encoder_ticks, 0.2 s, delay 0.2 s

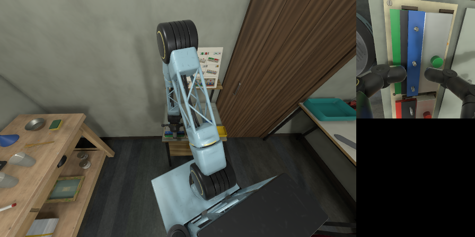R joints 3 40 -1 137 24 -9 -3, 532 -48 55, 19 -8 -98, 90 -39 21, 27, tips 0 -27 158, 30 125 157, 0 24 160, -30 124 157. Torso joints 611. Camera 8 172 936, 57 -27 -78, -43 -90 0
2080,2505,2040,3607,2315,1944,2011,27,0,-27,158,30,125,157,0,24,160,-30,124,157,611

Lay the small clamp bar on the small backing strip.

2223,2499,2031,3564,2214,2040,1936,25,0,-26,158,30,125,157,0,23,160,-30,124,157,611
